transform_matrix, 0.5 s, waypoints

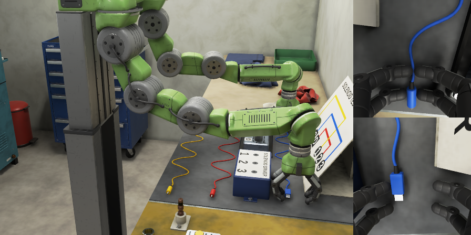R 616 -257 7, 0 -1 -100, 100 -4 0, 57, tips 18 -36 137, 18 36 137, -18 36 137, -18 -36 137. L 615 274 -3, 0 0 -100, -100 -7 0, 1, tips 18 10 130, 18 -7 131, -18 -15 130, -18 14 130. Base. Camera 484 -1344 682, -19 91 -37, 98 20 -1
right matrix: 0.041 0.999 0.000 0.616 0.999 -0.041 -0.007 -0.257 -0.007 0.000 -1.000 0.007; gripper: 0.057; thumb: 0.018 -0.036 0.137; index: 0.018 0.036 0.137; middle: -0.018 0.036 0.137; ring: -0.018 -0.036 0.137
left matrix: 0.067 -0.998 0.003 0.615 -0.998 -0.067 -0.003 0.274 0.004 -0.003 -1.000 -0.003; gripper: 0.001; thumb: 0.018 0.010 0.130; index: 0.018 -0.007 0.131; middle: -0.018 -0.015 0.130; ring: -0.018 0.014 0.130
base: 0.000 0.000 0.000

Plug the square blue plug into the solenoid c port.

right matrix: 0.039 0.999 0.005 0.617 0.999 -0.039 -0.008 -0.256 -0.007 0.005 -1.000 -0.002; gripper: 0.000; thumb: 0.018 -0.018 0.126; index: 0.018 0.013 0.120; middle: -0.018 0.013 0.120; ring: -0.018 -0.013 0.120
left matrix: 0.067 -0.998 -0.001 0.614 -0.998 -0.067 -0.003 0.274 0.003 0.001 -1.000 -0.007; gripper: 0.000; thumb: 0.018 -0.005 0.121; index: 0.018 0.014 0.114; middle: -0.018 0.006 0.117; ring: -0.018 -0.006 0.117
